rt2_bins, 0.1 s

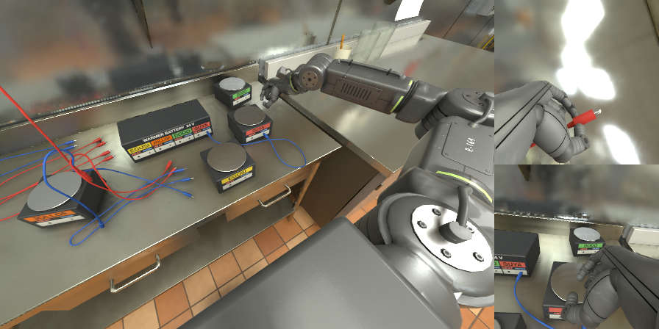R 561 -358 210, 20 51 -84, 94 -34 2, 10, tips 15 23 90, 14 55 92, 5 36 62, -8 34 55, -18 33 50. L 535 105 932, 38 -81 46, -84 -50 -19, 2, tips 15 -29 90, 16 -48 92, 5 -38 53, -8 -36 47, -18 -35 43. Base. Head -30 51. Camera 119 -40 553, 54 -32 -78, -51 -86 0

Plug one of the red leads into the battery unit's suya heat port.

0 126 138 137 121 126 133 208 127 126 128 127 130 128 128 128 128 128 128 128 128 128 128 128 128 128 128 128 128 255 128 128 128 128 128 128 128 128 128 128 128 128 128 128 128 128 128 128 128 128
